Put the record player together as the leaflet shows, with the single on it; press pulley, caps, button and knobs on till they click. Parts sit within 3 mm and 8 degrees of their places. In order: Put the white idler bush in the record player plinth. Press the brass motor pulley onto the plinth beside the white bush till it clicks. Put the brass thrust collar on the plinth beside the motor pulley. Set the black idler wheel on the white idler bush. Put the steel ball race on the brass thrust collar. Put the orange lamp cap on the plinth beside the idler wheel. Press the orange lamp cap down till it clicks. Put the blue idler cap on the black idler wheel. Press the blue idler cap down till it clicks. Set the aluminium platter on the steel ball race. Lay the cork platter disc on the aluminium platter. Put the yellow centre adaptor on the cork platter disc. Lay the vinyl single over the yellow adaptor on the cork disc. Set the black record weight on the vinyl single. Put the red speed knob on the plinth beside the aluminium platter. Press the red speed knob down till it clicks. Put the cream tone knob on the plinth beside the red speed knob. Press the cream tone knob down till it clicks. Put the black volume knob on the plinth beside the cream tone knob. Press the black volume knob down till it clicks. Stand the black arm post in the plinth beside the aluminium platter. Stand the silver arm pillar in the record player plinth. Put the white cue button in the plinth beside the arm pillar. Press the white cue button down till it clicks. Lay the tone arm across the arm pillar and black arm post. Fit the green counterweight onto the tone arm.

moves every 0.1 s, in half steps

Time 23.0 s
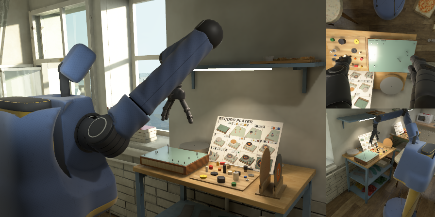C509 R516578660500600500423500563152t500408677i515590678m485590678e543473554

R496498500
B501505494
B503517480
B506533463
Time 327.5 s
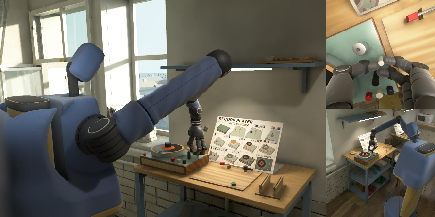C509 R543634667500600500547500412000t500487659i515514661m485501656e555502566

R497504500t500512493i500484492m500498500
R497506500
R497508500
R497508500
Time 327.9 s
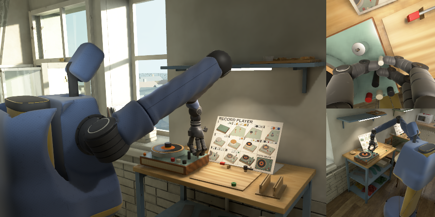C509 R543635667500600500547500412000t500487659i515514661m485501656e555503567

R497508500
R497510500
R497498500
hold
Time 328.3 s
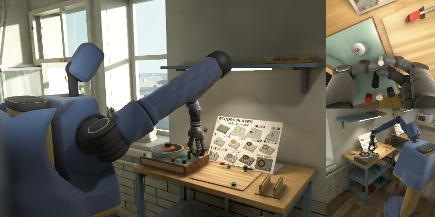C509 R543635667500600500547500412000t500487659i515514662m485501656e555503567

hold
hold
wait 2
Rt500509495i500487493
Rt500503499i500495498m500499500
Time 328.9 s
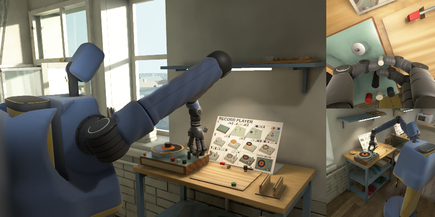C509 R543635667500600500547500412000t500487659i515514662m485501657e555503567

Rt500499500i500501500m500501500
Rt500498500i500502500m500502500
Rt500496500i500504500m500504500
R497498500t500495500i500504500m500505500
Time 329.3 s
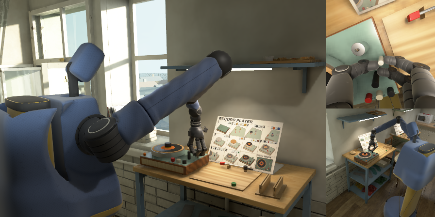C509 R543635667500600500547500412002t500485660i515516662m485502657e555503567

Rt500494499i500506499m500513502
Rt500497499i500502499m500512503
Rt500499499i500499499m500510503
hold
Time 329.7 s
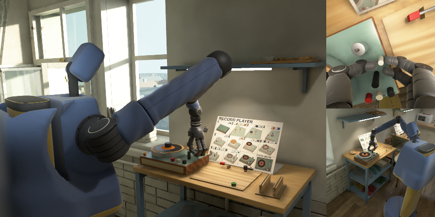C509 R543635667500600500547500412014t500480659i515519661m485515659e555503567

R497492500t500501500i500498499m500503501
R497470500
R497450500
R497458500
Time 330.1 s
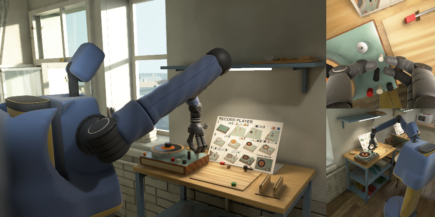C509 R543629667500600500547500412014t500481659i515518660m485517660e555500565

R501482498
R514500489
R526502480
R519502482
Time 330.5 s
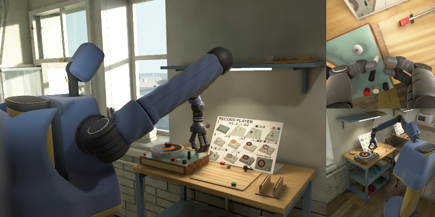C509 R546628665500600500547500412014t500481659i515518660m485517660e556499562

R505506494
R496516502
R496526502
R497532500
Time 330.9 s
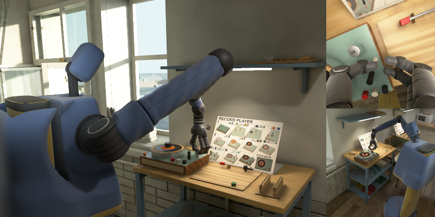C509 R547632665500600501547501412011t500484656i515518660m485517660e557501562

R498538499
R498530499t500496504
R499524494t500494507
R499500494
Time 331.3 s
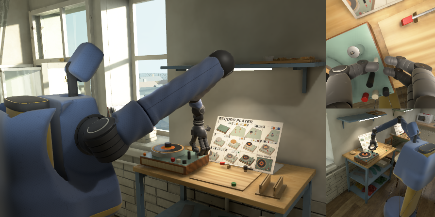C509 R547633665500600502547502412011t500484653i515518660m485517660e558503563

R499480494t500493510e490486502
R498480496t500493509e489486504
Rt500495506
Rt500498502
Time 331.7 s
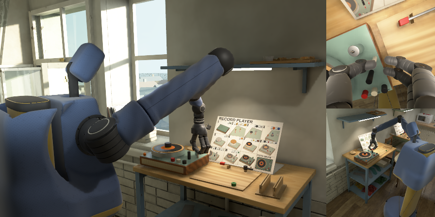C509 R547630664500600500547500412017t500478662i515518660m485517660e556500562

hold
R500498500t500499499i500501500m500502500
R517492495500504500500
R536486488500510500500t500500498
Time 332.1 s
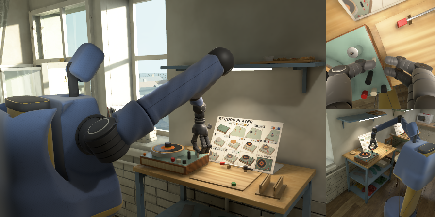C509 R550630664500600500545500411019t500477662i515518660m485519660e556500561

R554486482500530500500t500502497
R566492479500552500500
R581496476500564500500
R597496473500568500500
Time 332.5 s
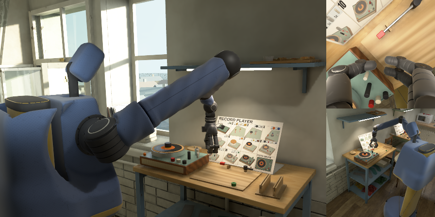C509 R565628659500600500509501400018t500479659i515519660m485519660e561503555

R603498468498568499500e527530473
R604500466498568499500e524528476
R599500470498568499500e522532479
R591506473500566497500e523538485
